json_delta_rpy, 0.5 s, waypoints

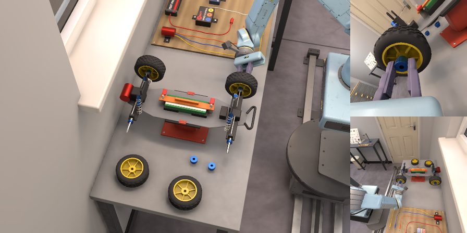R 497 196 121, -1 100 0, 81 1 -58, 23. Base. Camera 463 1164 1301, 15 -53 -83, -97 -25 -2

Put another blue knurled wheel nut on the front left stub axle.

{"arm": {"position": {"x": -10.5, "y": 0.6, "z": -6.0}, "rotation": {"roll": -0.5, "pitch": 59.3, "yaw": -0.3}, "grip": 0.19}, "base": {"forward": 0.1, "left": 0.3, "turn_left": 0.0}}
